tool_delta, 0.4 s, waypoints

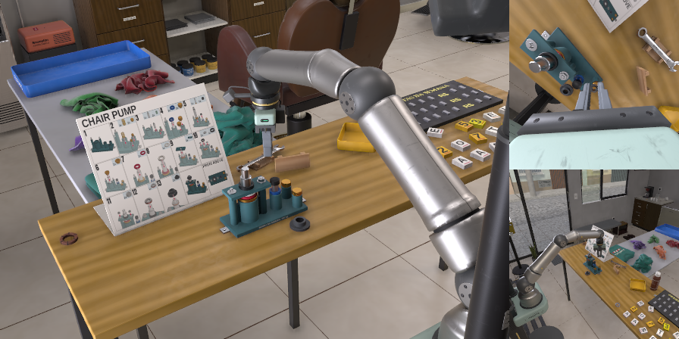R -10 709 1300, 0 100 0, 7 0 100, 13. Base. Camera 861, -3 51 86, 100 6 0

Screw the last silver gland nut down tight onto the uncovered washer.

R534454473500500448487 B500500500
